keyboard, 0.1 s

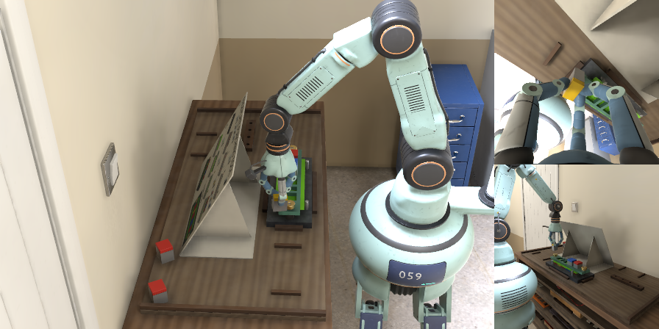R 54 1031 1364, 2 100 2, -13 -1 99, 11, tips 0 -20 146, 6 9 141, -5 9 141. Base. Camera 1165, -2 56 83, 100 3 0

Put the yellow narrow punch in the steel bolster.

> d6 r1 w23 e2 x11
